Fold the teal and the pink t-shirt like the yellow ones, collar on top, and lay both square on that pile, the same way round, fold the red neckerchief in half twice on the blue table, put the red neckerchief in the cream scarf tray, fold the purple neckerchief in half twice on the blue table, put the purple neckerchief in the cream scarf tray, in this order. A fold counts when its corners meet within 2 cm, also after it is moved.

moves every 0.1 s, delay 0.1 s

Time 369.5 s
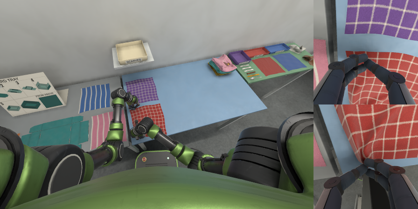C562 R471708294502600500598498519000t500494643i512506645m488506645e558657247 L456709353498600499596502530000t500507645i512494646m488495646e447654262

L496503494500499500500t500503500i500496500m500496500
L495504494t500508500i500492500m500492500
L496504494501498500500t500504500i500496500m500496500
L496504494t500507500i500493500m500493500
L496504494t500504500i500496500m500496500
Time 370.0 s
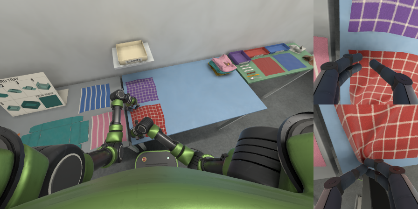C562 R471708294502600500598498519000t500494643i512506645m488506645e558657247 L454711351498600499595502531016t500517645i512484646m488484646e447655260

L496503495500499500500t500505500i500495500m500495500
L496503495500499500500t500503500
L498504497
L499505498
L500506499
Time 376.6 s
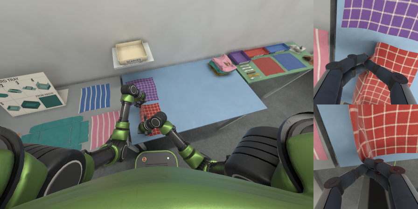C562 R484696297489599497598512517000t500495643i512506645m488506645e565656240 L469696354484599500592515535000t500506642i512494645m488493645e451654264

R523495505498501507500 L523494507500500508500
R524496505498501507500 L523496506500500508500
R524499505498501507500 L525498507500501508500
R525502505498501508500 L525501506500501508500
R525505506498500508500 L526505506500501508500
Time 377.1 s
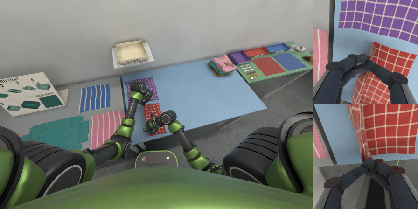C562 R492694300479598494596522515000t500495643i512506645m488506645e567655233 L478694357473596500590525535000t500506642i512494645m488493645e455652269

R526509506498500508500 L526508506500501509500
R525511506499500508500 L525511506500501508500
R524512506499500507500 L524512506500502508500
R523513505499500507500 L522513505500502507500
R521513504498500506500 L521513505500502507500
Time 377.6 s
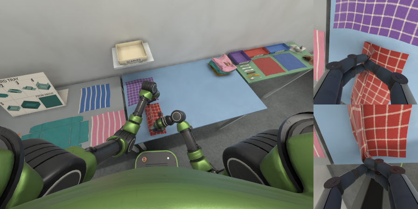C562 R502697302468595492593533514000t500495642i512506645m488506645e565655228 L487697360463593500587535534000t500506642i512494645m488493645e461650274

R519514503498500506500 L519513504499501506500
R517514503499500505500 L517513504499501506500
R516515503499500505500 L515514503499501505500
R515515503499500505500 L514514503499501505500
R513515502499500504500 L513514503499501504500
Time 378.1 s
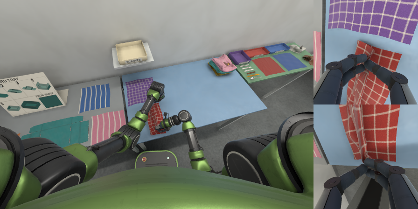C562 R509702304461591490590540514000t500495642i512506645m488506645e562654227 L495702362455589499584543532000t500506642i512494645m488493645e467647279

R512514502499500504500 L511514503499500504500
R511514502499500503500 L510514502499500503500
R510513502499500503500 L509513502499500503500
R508513501499500503500 L508512501499501503500
R507511501 L507511501
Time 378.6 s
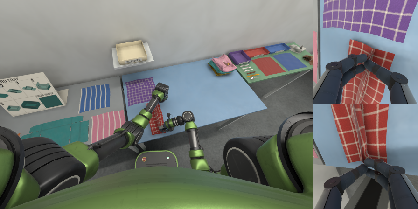C562 R514708305456589489588546513000t500495642i512506645m488506645e559655228 L499708363450586498582549530000t500506642i512494645m488493645e471644283

R505508500500500502500
L502504500500500501500m500514494
hold
hold
hold
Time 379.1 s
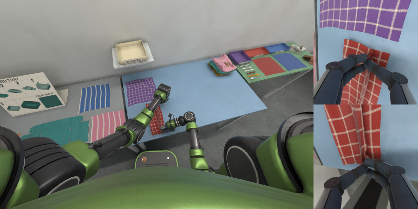C562 R516711306453588488587548513000t500495642i512506645m488506645e558655230 L501711364448585497581551529000t500506642i512494645m488493645e473642285

hold
hold
R499500499
R498500499
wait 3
L499499500
hold
hold
R496494498500500499500 L496494498500500499500
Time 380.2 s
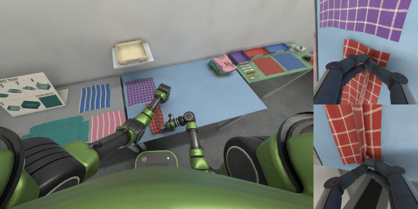C562 R516711306453588488587548513000t500495642i512506645m488506645e558655230 L501711364447585497581551529000t500506642i512494645m488493645e473642286

R492488497500500498500 L493488497501499498500
R488482496501500497500 L490482496501499497500
R486479495501500497500 L488479496501499497500
R484478495501500497500 L486478496501499496500
R482477495501500496500 L484477496500499496500
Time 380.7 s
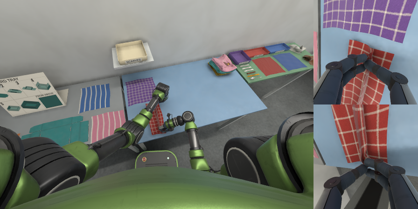C562 R513707305455589489588546513000t500495642i512506645m488506645e560655228 L498707363450586498582549531000t500506642i512494645m488493645e471644283

R480478494501500496500 L482477495500499496500
R478478494501500495500 L481478494501499495500
R477481493501500495500 L480480493501499495500
R475482493502500494500 L477483493501499494500
R473484492502500494500 L475484493501499493500
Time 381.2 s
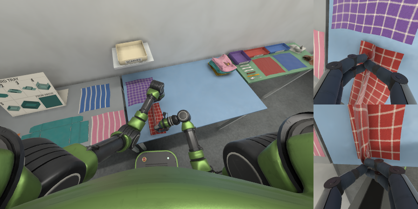C562 R506699303461591490591540513000t500495642i512506645m488506645e563654227 L492699361455589498584543532000t500506642i512494645m488493645e465647279

R471485491502500493500 L472486492501499493500
R470487491502500493500 L471488491501500492500
R469489491502500492500 L470490491501500492500
R469493491502500492500 L469493491501500491500
R469496491503499491500 L470496491501499491500
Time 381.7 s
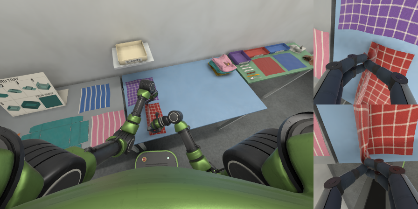C562 R495694300470595492594531514000t500495642i512506645m488506645e567655230 L482694358464593499588534533000t500506642i512494645m488493645e459651273

R469502491503499491500 L470501491500499490500
R470505491503499491500 L470505491500499491500
R471509491502499492500 L471509491500500491500
R473511492502499492500 L473512491500500492500
R476513493502499493500 L477513493500500492500
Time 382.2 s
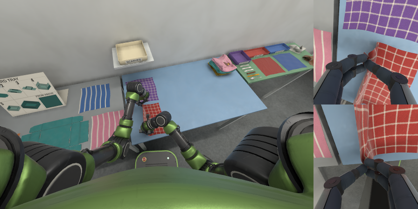C562 R484694297482598495597518516000t500495642i512506645m488506645e566656238 L471694355477597499591522534000t500506642i512494645m488494645e453653266

R479513493502499494500 L480513493500500493500
R483513494502500495500 L483512495500500494500
R485512495501500496500 L485512495500500496500
R487512495501500497500 L487512495500500497500
R489512496501500497500 L489512496500501497500
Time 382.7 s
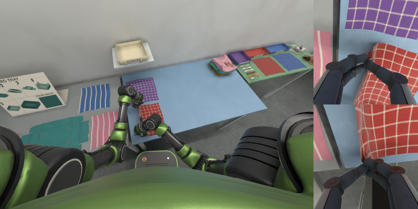C562 R476700295491600498598510517000t500495642i512506645m488506645e563656243 L463699353486599499593513534000t500505642i512494645m488494645e450654262

R491512496 L491511497500501497500
R493511497501500498500 L493511497
R494510497 L494510498500501498500
R495509498 L496509498500500498500
R497506498500500499500 L497506498
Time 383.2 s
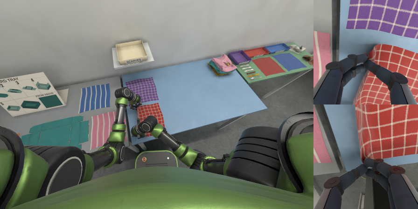C562 R472704294494600499598506518000t500495642i512506645m488505645e561657245 L460704352489599499594510533000t500505642i512494645m488494645e449655260

L499503498500500499500
hold
L500500499
hold
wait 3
L501499499
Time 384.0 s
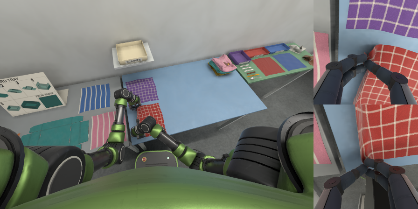C562 R471706294495600499598505518000t500495642i512506645m488505645e560657246 L459706352491600499594509533000t500505642i512494645m488494645e448655260

R501500499
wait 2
R505498500500500501500 L505498500500500501500
R508496501500500502500 L508496501500500502500
R512495502500500503500 L512495503500500503500
R514494503499500503500 L514494503500500504500
R516494504499500504500 L516494504501499504500
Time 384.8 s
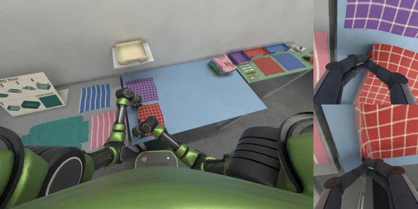C562 R474705294493600498598507517000t500495642i512506645m488505645e562657245 L461705352489599499594511533000t500505642i512494645m488494645e449655261

R517495504499500504500 L517494504501499505500
R519495504499500505500 L518494505501499505500
R519495504499500505500 L519495505500500506500
R520496504499500505500 L520496505500500506500
R521497504499500506500 L521497504500500506500
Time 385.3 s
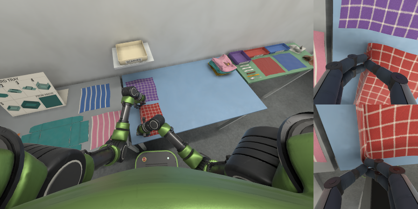C562 R480703296487599497598513517000t500495642i512506645m488506645e565656241 L468703354482598499593517534000t500505642i512494645m488494645e451654263

R521499505498500507500 L521498505500500507500
R522500505498500507500 L521499505500500508500
R521501505498501508500 L521501505500500508500
R521503504498501508500 L521502505500500509500
R521504504498501509500 L521503505500500509500
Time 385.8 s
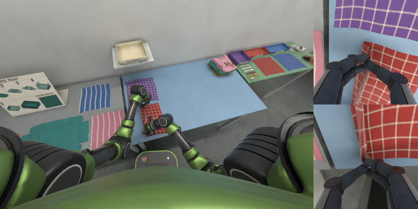C562 R488703298478597494596523517000t500495642i512506645m488506645e567655235 L475703357472596499590526533000t500506642i512494645m488494645e454653267

R520505505498501509500 L520504505500500509500
R520506504498501508500 L519505505500500509500
R518506504498501508500 L518506504500501508500
R517507504498500507500 L517506504500501508500
R516507503498500507500 L516506503500501507500
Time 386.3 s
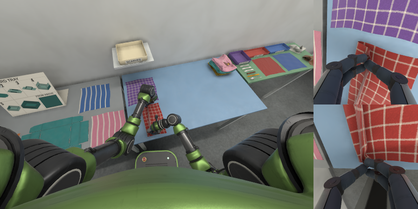C562 R496705300466594492593535514000t500495642i512506645m488506645e567655229 L483705359461592499587537533000t500506642i512494645m488493645e459651272

R515508503498500506500 L515507503499501507500
R514508503498500506500 L514508503499501506500
R513508502499500505500 L512509503499501505500
R512508502499500505500 L511508503499501505500
R511508502499500504500 L510508503499501504500
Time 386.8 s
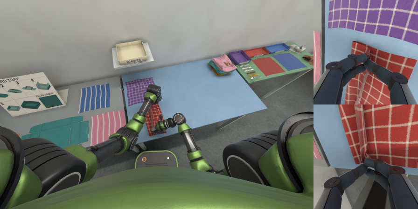C562 R501708302459590489589543514000t500495642i512506645m488506645e564655228 L488708360453588498583545531000t500506642i512494645m488494645e464648277

R509509502499500504500 L509508502499501504500
R508508502499500504500 L508508502500501504500
R507507501 L507507501500501503500
R505505501500500502500
L502502500500500501500
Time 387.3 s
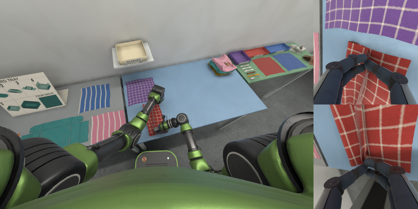C562 R505711303454588488587547513000t500495642i512506645m488506645e562655228 L491711361448585498581550530000t500506642i512494645m488493645e467646280

hold
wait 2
R501500499 L501500500
R502500499500500501500 L502500500500500501500
R503501500 L504500500
R504501500499500502500 L505501501500500502500
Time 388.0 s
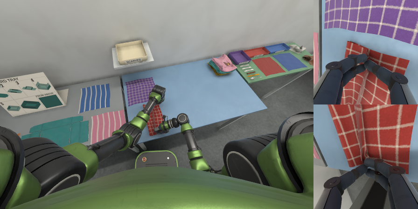C562 R505712303453588488587548513000t500495642i512506645m488506645e562655228 L492712361447585498581551530000t500506642i512494645m488493645e468646281

R505501500499500502500 L506501501500500502500
R506501500499500502500 L506501501499500502500
R506502500500500502500 L506501501499500502500
R505502500500500502500 L506501501499500502500
R504501500500500502500 L505501501500500502500
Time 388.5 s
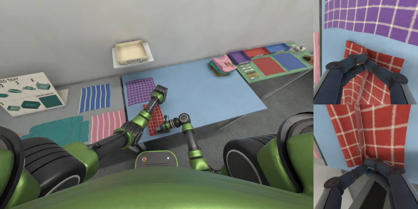C562 R507712304451586488585551512000t500495642i512506645m488506645e561655229 L494712362445584497579553529000t500506642i512494645m488493645e470644283

R504501500 L504501500
L502501500500500501500
hold
hold
L500499499
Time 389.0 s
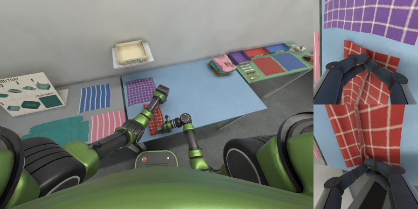C562 R509713304449585487584552512000t500495642i512506645m488506645e560655229 L496713362443582496578555529000t500506642i512494645m488493645e472643285

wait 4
R499499499
hold
hold
R499500499500500499500t500507497i500493497m500494497 L500499500500500499500t500486493i500511495m500512494
R500499499500500498500t500501500i500499499m500500499 L500499500501500498500t500496498i500503498m500504498
R500499499501500497500t500492502i500507501m500507501 L500498500501500497500t500507502i500494501m500495501
R500499499501500496500t500490503i500508501m500508502 L500498499501500496500t500510503i500491502m500492502
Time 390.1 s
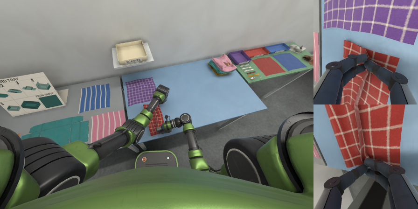C562 R508713304450586487585552512000t500494643i512506645m488506645e560655229 L496713363444583496579554529000t500506642i512494645m488493645e472643285

R500499499501500496500t500486503i500512501m500511502 L501498499501500495500t500514503i500488502m500488502
R501499500501500496500t500493502i500506501m500506501 L501499499501500495500t500508502i500493501m500492501
R503498501501500495500t500494500i500506500m500506500 L502499499501500495500t500506501i500494501m500494501
R504499501502500495500t500497500i500504500m500504500 L504499500502500495500t500504500i500496500m500496500
R506499501502500494500t500497500m500504500 L506499501502500494500
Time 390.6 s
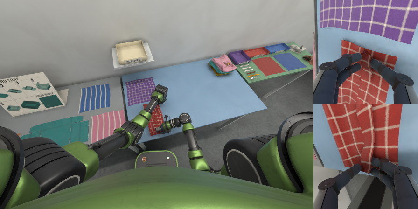C562 R509713304454588488587547513018t500482646i512517647m488516647e561655229 L497713363449586498582549530018t500518646i512483646m488483647e470644283

R506499501502500493500t500497500i500504500m500504500 L506499501502500493500t500503500i500497500m500497500
R507498501502500492500 L507498501502500493500t500502500
R508498501502500492500t500497500i500503500m500503500 L507498501502500492500t500503500i500497500m500497500
R508498501502500492500 L508499501502500492500
R509499501502500492500 L509499502502500492500
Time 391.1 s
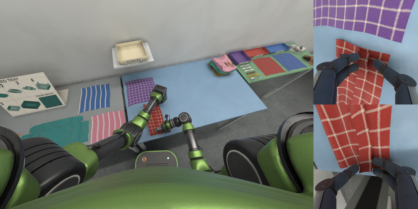C562 R512713305463592491591538514027t500478646i512522646m488521646e561655228 L499712363456590500586541531026t500523645i512479647m488479647e469645282

R510499501502500493500 L510498502502500492500
R511499502502500493500 L511498502502500493500
R511498502501500493500 L512498502502500493500
R512498502501500493500 L512498502502500494500
R512497502501500494500 L512497502501500494500
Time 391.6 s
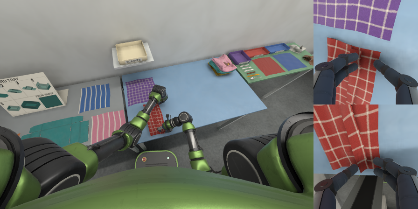C562 R516712306472596493595529515029t500476646i512523646m488523647e561655227 L504712365466594502589532532030t500524645i512477647m488477647e468646281

R512497502502500494500 L511497502501500494500
R511496502502500495500 L511495502501500495500
R511494502501500495500 L511494502501500495500
R510491502501500495500 L511491502501500495500
R510489502501500495500 L510488502501500495500
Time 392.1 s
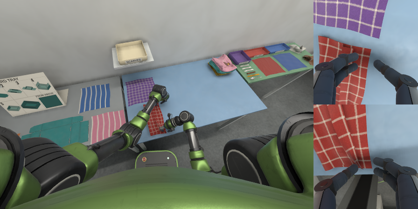C562 R521711307479598495596522515030t500476646i512523646m488523647e561655227 L508711366473596504591525532030t500524645i512477647m488477647e468645281

R508487501501500496500 L509486501501500496500
R507485501501500496500 L506485501501500496500
R504484500501500496500 L504484500501500496500
R503483500501500496500 L502483500501500496500
R501482499501500496500 L501482499501500497500
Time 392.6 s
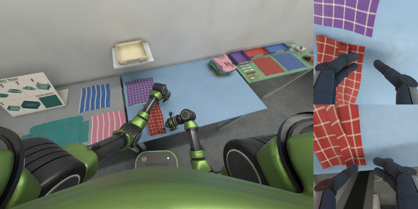C562 R524706308485599496598516515030t500476646i512523646m488523647e561654227 L512706367478598505593519532030t500524645i512477647m488477647e468645281

R501481499501500497500 L500481499501500497500
R500480499501500497500 L500480499501500497500
R500480499501500497500 L500480499501500497500
R499479500501500497500 L500479499501500497500
R499481500501500497500 L499480499501500497500
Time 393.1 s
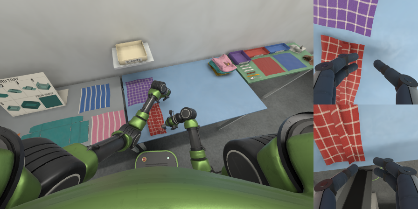C562 R525699308489599497598511516030t500476646i512523646m488523647e561655227 L512699367483598506593514533030t500524645i512477647m488477647e467646280

R499485499 L499485499
R500492499
hold
R500499499
hold
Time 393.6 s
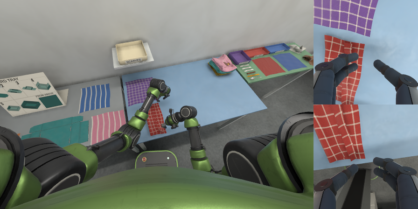C562 R525694308492600498598509516030t500476646i512523646m488523647e562655228 L512694367485599507594512533030t500524645i512477647m488477647e467647280

hold
R494501496500500497500t500499500i500501500m500501500 L495498498500499499500
R488504494501500494500t500498500i500502500m500502500 L489498497501498499500
R483506491502500491500 L483497496501497499500
R480508489502500490500t500497500i500502500m500503500 L480497495502497499500
R479509488502500488500t500498500m500502500 L477496494502496499500
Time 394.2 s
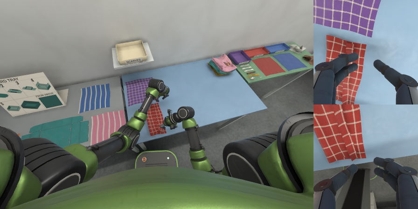C562 R523695307497600499599504516032t500475646i512524646m488524647e563655228 L510694366486599507593511534030t500524645i512477647m488477647e465647278

R479511489503500487500t500497500i500503500m500503500 L475495494502496499500
R480513490503500487500i500502500 L472495494502495498500
R482514491503500487500i500502500m500502500 L470495494503495498500
R486515493502500489500 L468495493503494498500
R490515495502499492500i500501500 L467494492503494498500
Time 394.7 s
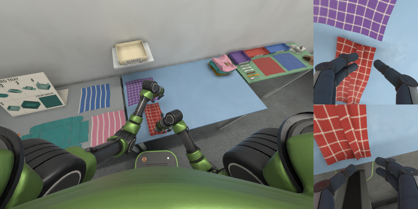C562 R516700303514599502598486515039t500472646i512527647m488527647e568655231 L501692364488599509591508540030t500524645i512477647m488477647e460650273

R494516496501499495500 L466494492503494498500
R497517498 L465494492503494498500
R498517498500500499500 L464494492503494499500
R499516499 L463494492503493499500
R499515499 L463493492503493498500
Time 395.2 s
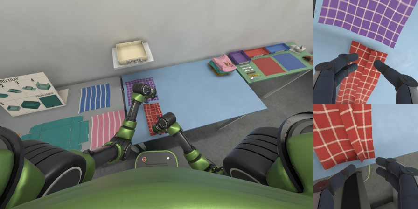C562 R513706302521598503596479516039t500471646i512528647m488528647e569655233 L488690362490599513588503547030t500524645i512477647m488477647e455653265

R500514499500500501500 L462494492503493498500
R503510500 L463494491504494498500
R506506501 L463494492504494498500
R509503502 L464494491503494498500
R510502502 L465493492503494498500
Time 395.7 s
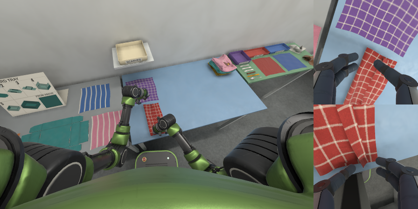C562 R514711302521598503597479516039t500471646i512528647m488528647e569655232 L473688359491598516584499555030t500524645i512477647m488477647e451655257

R511501503 L467494492503494499500
R511501504 L468494493503494499500
R510500504 L470495493503494499500
R510501505 L472495494502495499500
R509500507 L474496494502495499500
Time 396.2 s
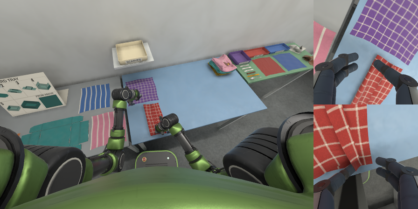C562 R518712304520598503597480516039t500471646i512528647m488528647e568655231 L460686356492598519579494561030t500524645i512477647m488477647e448656252

R509500510 L476496495502496499500
R507500513 L479496495502496499500
R504500514 L482496496502497499500
R501500515 L488497496
R498500515 L493499497
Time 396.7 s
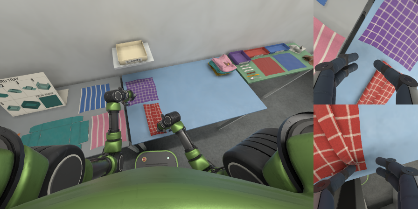C561 R520710310520598503596479517039t500471646i512528647m488528647e566653234 L450682356492597522574491566030t500524645i512477647m488477647e448654250

R495501516500501500500
R494501517
R493501517
R493500518500501500500
R493500518
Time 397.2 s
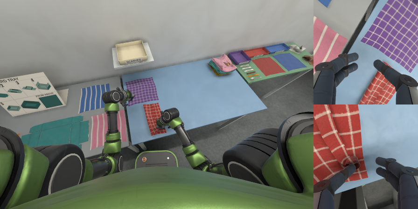C562 R519713314520598503597479515039t500471646i512528647m488528647e563656238 L449684354493597522575491566030t500524645i512477647m488477647e448656248

R493500518500502500500
R493500518
R494500517
R494499517501501500500
R494499517501501500500
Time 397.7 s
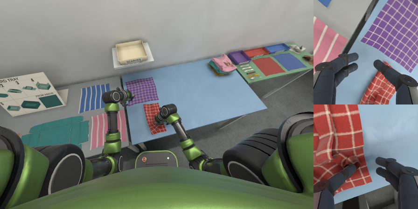C562 R516713321521598502597479513039t500471646i512528647m488528647e560657245 L449684354493597522575491566030t500524645i512477647m488477647e448656248

R494499517
R495500516500502500500
R495500515
R496499515
R496499514
